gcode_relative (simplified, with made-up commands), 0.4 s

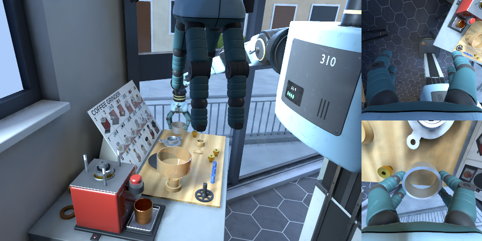R 256 -704 50, 0 0 -100, 96 -28 0, 61, tips 19 -38 130, 19 39 131, -19 40 131, -19 -38 131. L 382 151 506, 0 0 -100, 0 -100 0, 112, tips 19 66 131, 19 -66 131, -19 -66 131, -19 66 131. Base. Camera 460 435 605, -17 -89 -42, -98 17 3

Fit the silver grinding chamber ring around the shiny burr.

T1 G91 G1 X-0.3 Y0.1 Z0.8 A0.0 B0.0 C0.0 S46.1
T1 M100 (index) 0.0 1.0 1.0
T1 M100 (middle) 0.0 1.0 0.0
T1 M100 (ring) 0.0 -1.1 0.0
